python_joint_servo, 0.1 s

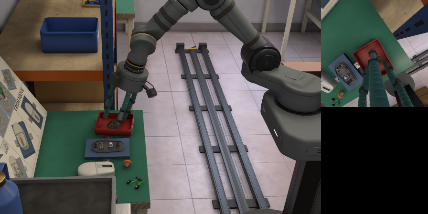R joints 46 -50 35 102 -11 30 -6, 635 -82 30, 30 0 -95, 9 -100 3, 57. Torso joints 667. Camera 610 1131 851, -9 -84 -54, -100 8 4
arm.servo_j([0.801, -0.881, 0.615, 1.780, -0.184, 0.515, -0.099])
arm.gripper.move(0.057)
torso.move(0.667)

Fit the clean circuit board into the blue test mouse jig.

arm.servo_j([0.801, -0.880, 0.610, 1.779, -0.184, 0.520, -0.102])
arm.gripper.move(0.062)
